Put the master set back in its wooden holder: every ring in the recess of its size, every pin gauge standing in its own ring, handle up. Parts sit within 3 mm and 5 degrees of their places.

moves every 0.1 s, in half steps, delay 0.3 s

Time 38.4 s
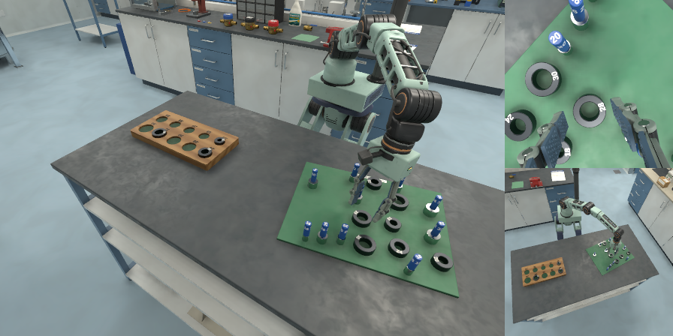C541 R576641369489599492440499580062e589559462

hold
R500508500
R501518498
R501530498
R501532498
R500524500
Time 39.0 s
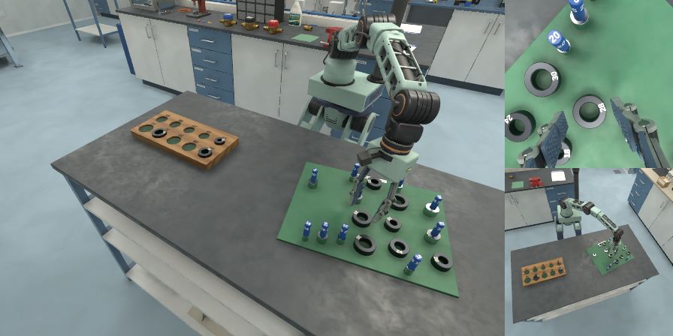C541 R576642369489599492440500580062e589559462

R500512500
hold
hold
R498500499
R500500500500500500478
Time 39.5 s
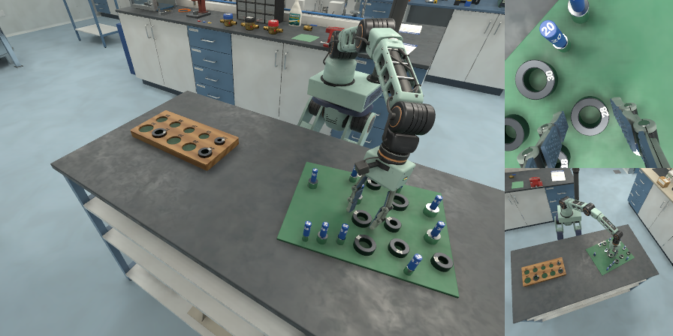C541 R576648369489599492440500580062e589561461

hold
R500500500
hold
hold
hold
hold
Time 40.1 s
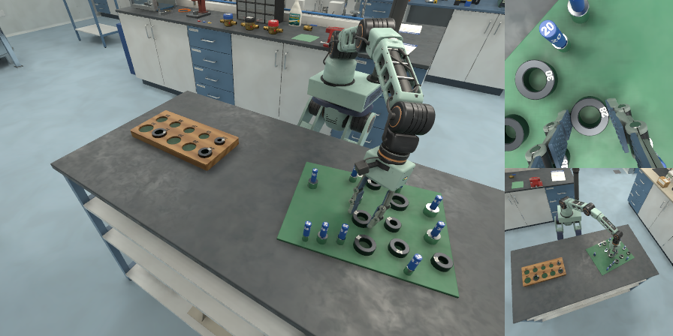C541 R576648369489599492440500580050e589561461

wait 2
R496490503
R490480506
R467472518
R442472534
R421476548
R413482554
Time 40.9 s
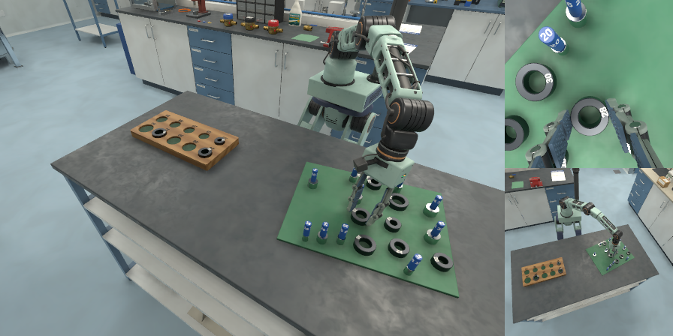C541 R573645371489599492440500580049e587557463

R407488556499500502500
R404490557
R406490558
R404492557501502503500
R408492554e457476536
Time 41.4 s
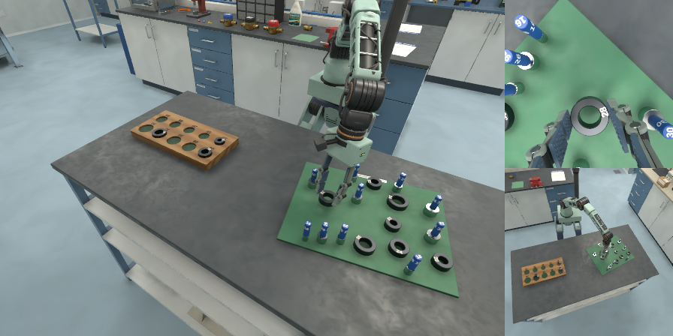C541 R549640385488599490440501580049e576542473

R405492555498500503500
R406490558
R406490558499500502500
R407492556501500503500
R404492557500500504500
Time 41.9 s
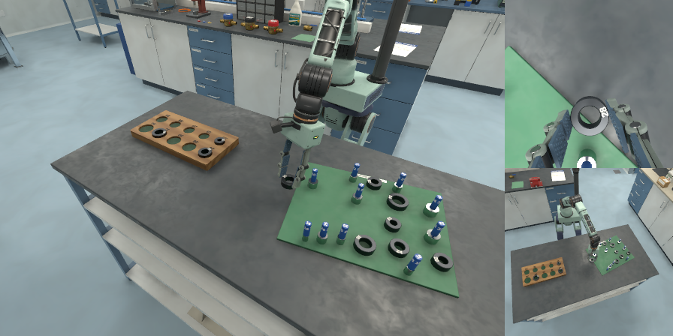C541 R523638400486598489440500580049e564535483

R407492556
R406492558499500502500
R406492553499500502500
R405492555498502503500
R407492556
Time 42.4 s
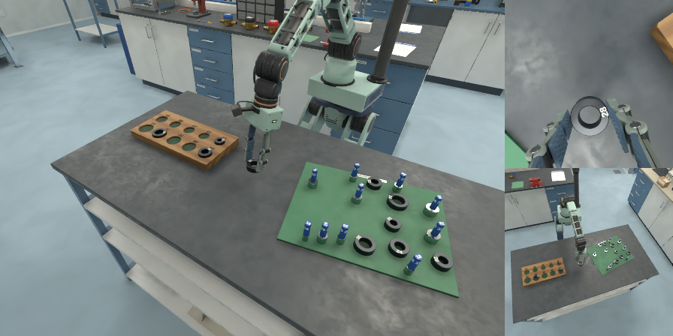C541 R498636416485598489440500580049e554533491

R407492556498500503500
R407492556
R407492556
R407494556499500502500
R407494556
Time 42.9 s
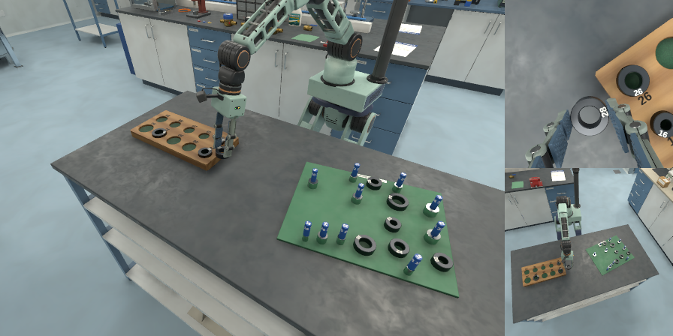C541 R472634431483598487440500580049e542536499

R411498553
R421502548
R443510532
R466514520
R483512509
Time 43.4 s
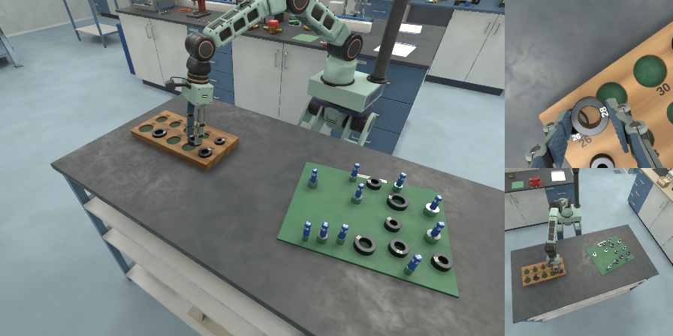C541 R448634445483598487440500580049e530545505

R494508503501500503500
R500502500
hold
hold
hold
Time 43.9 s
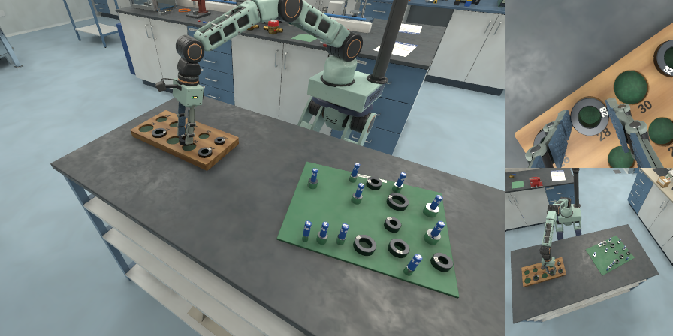C541 R443637448481597487440500580049e527549505

R503506499498500499500
R503516499
R505522503
R506522506
R506518506
R504514505
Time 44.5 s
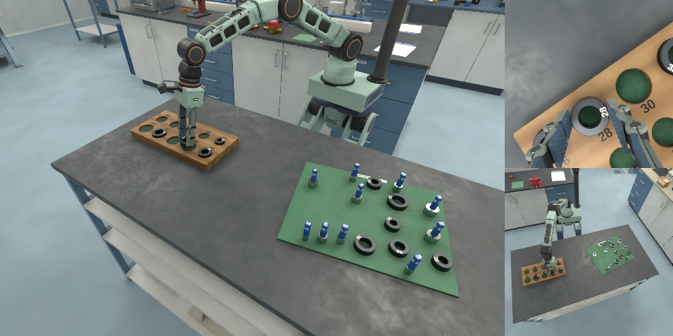C541 R444640448482597486440500580049e527549506

R500510500
R497508498
hold
hold
hold
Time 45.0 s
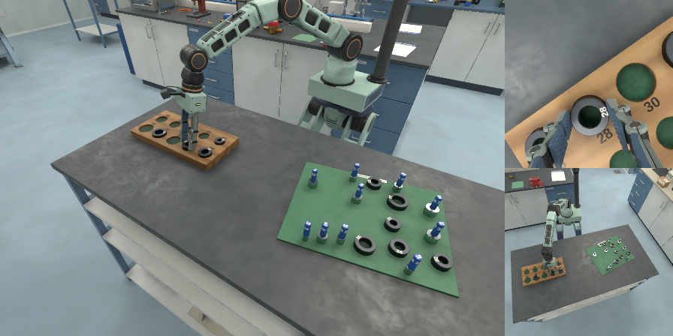C541 R444644449482597486440500580049e526550506

R500502500500500500511
hold
hold
hold
R503492499
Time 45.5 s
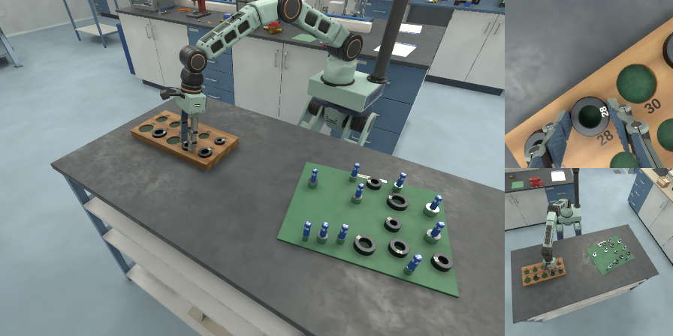C541 R444644449482597486440500580060e526550505

R504480497
R520466493
R549458486
R576458478
R591468473501500498500
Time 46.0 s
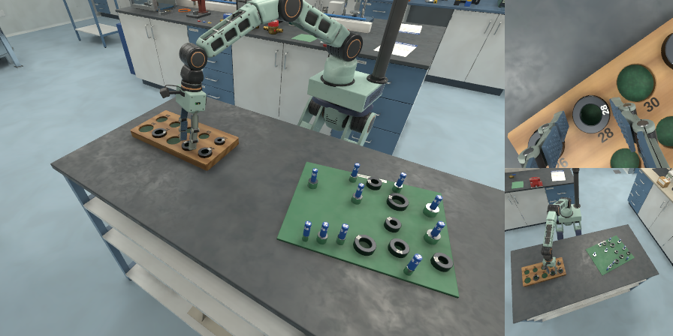C541 R446640448482597486440500580060e528547506

R599478470502502497500
R602484470
R604486469502502497500
R601490471
R602492470502502497500
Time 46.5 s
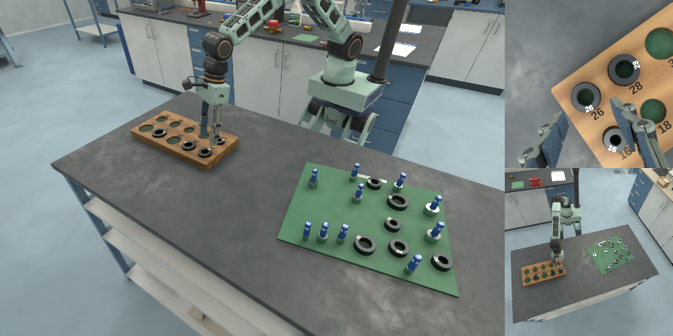C541 R470632441482597487441500581060e543531505

R603490471
R603490471502500497497e542476498
R603490471503502495500
R603490468503502495500
R603490468502502497500
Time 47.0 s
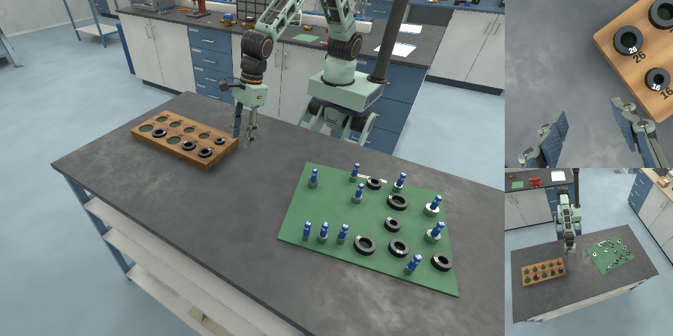C541 R498629433484598488442500581058e558522503

R604490469502502497500
R606490470502502497500
R602490470503502495500
R602490470
R604490469502500497500
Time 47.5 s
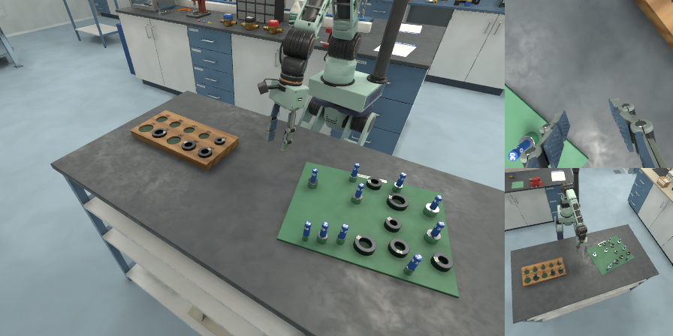C541 R527627424486599491444500583057e570517502

R606492470502502497500
R602490470502502497500
R602490470502500497500
R602490470502500497500
R605490467
